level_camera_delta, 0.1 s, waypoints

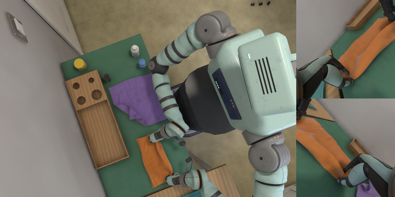R 30 1151 -67, -5 100 -2, -93 -5 -37, 6, tips 12 24 105, 13 50 106, 6 36 62. L 108 1151 -251, 0 100 0, 93 0 37, 4, tips 13 -27 105, 13 -51 105, 6 -36 62. Base. Camera 1165, 0 99 11, 100 0 0

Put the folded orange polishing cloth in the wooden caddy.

R499501499500500500494t500506500i501496500m500500500 L499501499500500500496t500495500i500502501m500500500 B501500500
